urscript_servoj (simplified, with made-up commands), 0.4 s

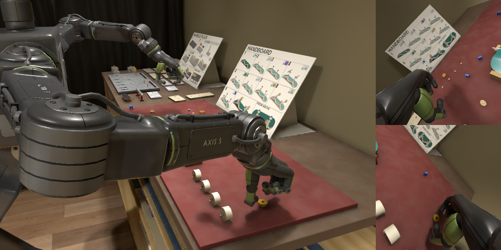R joints 83 80 -96 104 84 -41 3, 474 -371 30, 0 1 -100, 92 39 0, 17, tips 17 24 106, 17 70 108, 6 43 75, -10 41 66, -21 39 59. L joints 121 74 -120 115 82 -51 25, 470 303 131, 0 0 -100, -94 33 0, 16, tips 17 -25 106, 17 -69 108, 6 -43 74, -10 -40 66, -21 -39 60. Torso joints 401. Base. Camera 136 -851 425, 31 88 -36, 94 -34 -1
right: servoj([1.4457, 1.3920, -1.6698, 1.8154, 1.4704, -0.7162, 0.0481])
right: rq_move(210)
right: set_thumb([0.017, 0.024, 0.106])
right: set_index([0.017, 0.070, 0.108])
right: set_middle([0.006, 0.043, 0.075])
right: set_ring([-0.010, 0.041, 0.066])
right: set_little([-0.021, 0.039, 0.059])
left: servoj([2.1040, 1.2942, -2.0953, 2.0093, 1.4369, -0.8980, 0.4347])
left: rq_move(211)
left: set_thumb([0.017, -0.025, 0.106])
left: set_index([0.017, -0.069, 0.108])
left: set_middle([0.006, -0.043, 0.074])
left: set_ring([-0.010, -0.040, 0.066])
left: set_little([-0.021, -0.039, 0.060])
set_torso([0.401])
set_base([0.000, 0.000, 0.0000])

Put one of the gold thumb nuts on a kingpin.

right: servoj([1.4042, 1.3572, -1.6841, 1.7766, 1.4509, -0.6643, 0.0519])
right: rq_move(229)
right: set_thumb([0.017, 0.029, 0.106])
right: set_index([0.017, 0.065, 0.108])
right: set_middle([0.006, 0.043, 0.074])
left: servoj([2.1044, 1.2951, -2.0952, 2.0104, 1.4365, -0.8985, 0.4349])
left: rq_move(212)
left: set_index([0.016, -0.069, 0.108])
set_base([0.000, 0.000, 0.0001])
